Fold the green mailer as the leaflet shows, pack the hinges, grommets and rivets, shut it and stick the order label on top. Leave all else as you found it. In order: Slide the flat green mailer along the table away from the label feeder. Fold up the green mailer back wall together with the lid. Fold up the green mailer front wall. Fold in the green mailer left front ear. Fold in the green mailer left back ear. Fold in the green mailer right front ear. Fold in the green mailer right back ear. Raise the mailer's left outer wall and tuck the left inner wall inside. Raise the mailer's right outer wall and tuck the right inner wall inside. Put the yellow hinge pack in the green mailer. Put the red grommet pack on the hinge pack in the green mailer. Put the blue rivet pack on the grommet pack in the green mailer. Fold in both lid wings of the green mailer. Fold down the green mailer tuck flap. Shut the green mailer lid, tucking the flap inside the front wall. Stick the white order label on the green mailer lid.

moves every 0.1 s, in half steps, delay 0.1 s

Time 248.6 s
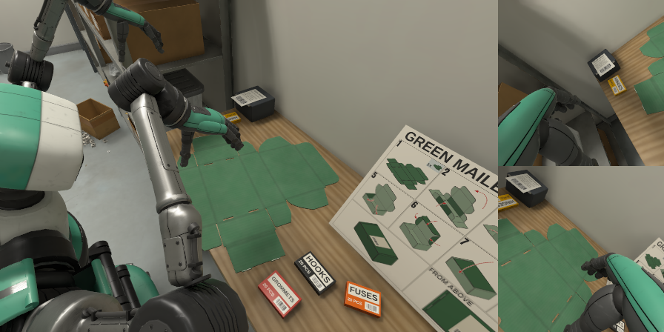C546 R479595354500600500581500559096t515488623i521606624m504606625r487607622l472604602e486578265 L422577441500600500419500442096t515512623i521394624m504394625r487393622l472396602e341588431

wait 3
R500502500e498494496 L500502500e494494498
Re498488494 Le488490498
Re498484492 Le486486498
Re496482490 Le484484496
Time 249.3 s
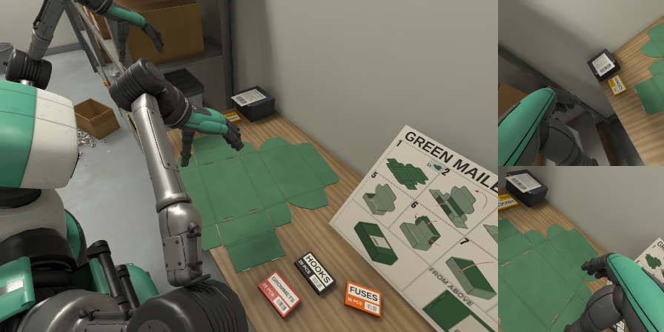C546 R479595354500600500581500559096t515488623i521606624m504606625r487607622l472604602e486577264 L423577441500600500419500442096t515512623i521394624m504394625r487393622l472396602e340587431

Re496480490 L500504500e482484496
R500504500e494478490 Le480480494
Re494474488 Le478476492
Re494474488 Le478476494
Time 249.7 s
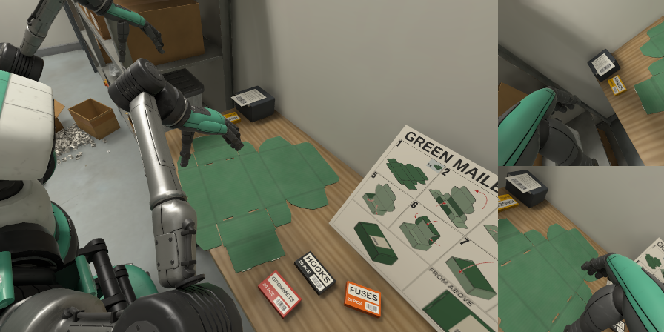C546 R479596354500600500581500558096t515488623i521606624m504606625r487607622l472604602e484573262 L423578441500600500419500442096t515512623i521394624m504394625r487393622l472396602e336583430

Re492468488 Le476470492
Re492466488 Le474468490
Re492466488 Le476468490
R498502500e492466490 L500502500e476468492
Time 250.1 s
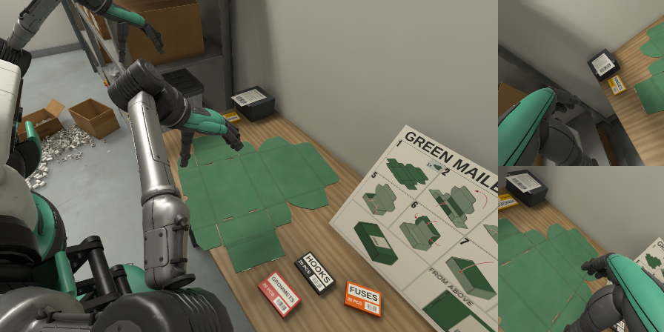C546 R479595354500600500581500558096t515488623i521606624m504606625r487607622l472604602e483566259 L423577441500600500419500442096t515512623i521394624m504394625r487393622l472396602e332577429

Re492464490 Le476464490
Re490462490 Le476462490
Re492466492 Le480464490
Re492470492 Le482466492
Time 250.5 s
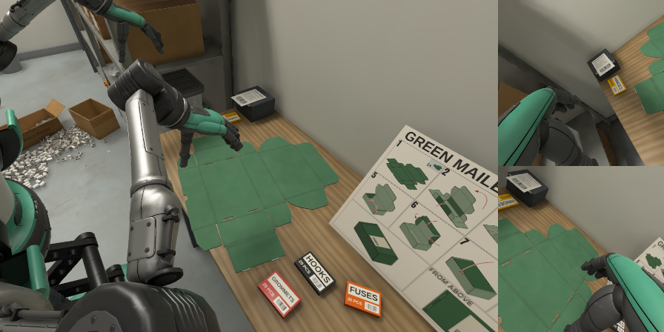C546 R479596354500600500581500558096t515488623i521606624m504606625r487607622l472604602e480557257 L423578441500600500419500442096t515512623i521394624m504394625r487393622l472396602e326567426

R500500498e494472494 Le484470492
Re494470494 L498500500e484470492
R498498500e492466496 Le484464492
Re492466498 L498500498e484462492
